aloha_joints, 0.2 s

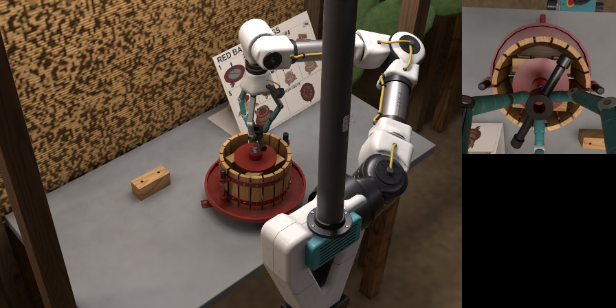R joints 118 57 -89 126 113 -100 7, 465 -218 254, 0 0 -100, 44 90 0, 30, tips 0 -21 198, 17 11 198, -19 12 199. Torso joints 313. Base. Camera -600 707 1422, 59 -46 -66, -63 -78 -1
[2.054, 0.999, -1.554, 2.192, 1.970, -1.739, 0.116, 0.17, 0.000, -0.021, 0.198, 0.017, 0.011, 0.198, -0.019, 0.012, 0.199, 0.313, 0.000, 0.000, 0.000]

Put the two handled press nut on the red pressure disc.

[2.037, 1.014, -1.564, 2.228, 1.935, -1.711, 0.128, 0.09, 0.000, 0.006, 0.188, -0.016, -0.008, 0.183, 0.015, -0.013, 0.181, 0.314, 0.000, 0.000, 0.000]
